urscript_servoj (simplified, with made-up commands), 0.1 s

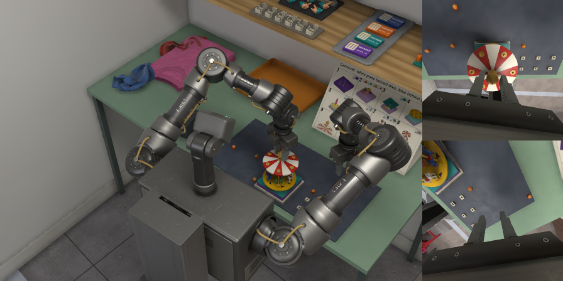R joints 122 20 -125 96 -64 28 -82, 555 -196 158, 0 0 -100, 90 -43 0, 31. L joints 122 1 -111 99 -65 28 -10, 478 11 176, 0 0 -100, -31 -95 0, 33. Torso joints 627. Base. Camera -653 -635 1566, 53 46 -71, 61 -79 -5
right: servoj([2.1296, 0.3427, -2.1809, 1.6682, -1.1187, 0.4862, -1.4264])
right: rq_move(182)
left: servoj([2.1292, 0.0153, -1.9314, 1.7227, -1.1332, 0.4952, -0.1678])
left: rq_move(179)
set_torso([0.627])
set_base([0.000, 0.000, 0.0000])

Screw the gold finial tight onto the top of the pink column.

left: servoj([2.0838, 0.0265, -1.8671, 1.7016, -1.2174, 0.4742, 0.3416])
set_base([0.000, 0.000, 0.0002])
